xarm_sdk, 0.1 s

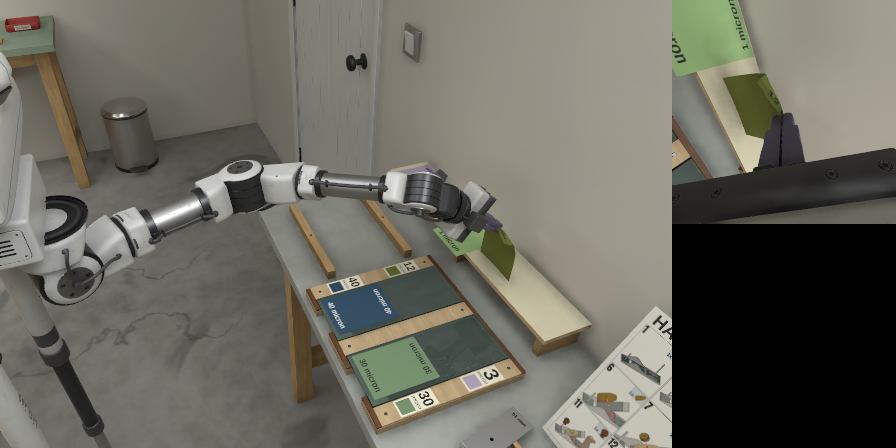R 1056 -122 1030, 82 0 -57, 57 0 82, 0. Base. Camera 415 -829 1732, 30 73 -62, 93 -37 1
arm.set_servo_cartesian([1056.0, -121.5, 1030.4, 125.0, 0.1, 90.3])
arm.set_gripper_position(1)
base.move(0.0, 0.0, 0.0)

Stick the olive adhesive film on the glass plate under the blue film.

arm.set_servo_cartesian([1022.7, -108.5, 1030.3, 130.8, 0.1, 90.3])
arm.set_gripper_position(3)
